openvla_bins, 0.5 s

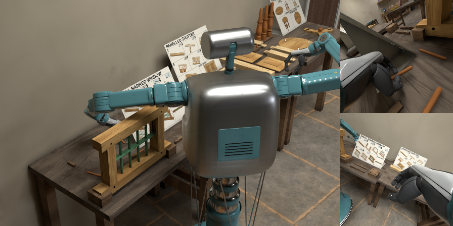R 610 -215 2338, -31 89 33, -73 -44 52, 23, tips 15 28 125, 24 66 125, 6 66 125. L -255 138 2387, 15 93 34, -81 32 -50, 0, tips 18 -36 106, 19 -55 108, 6 -44 65. Base. Camera 1387, 0 -85 -52

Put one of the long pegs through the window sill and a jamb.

128 128 128 128 128 128 63 128 128 128 128 128 128 128 128 128 101 118 112 172 167 170 0 128 130 128 127 126 128 128 127 129 128 128 128
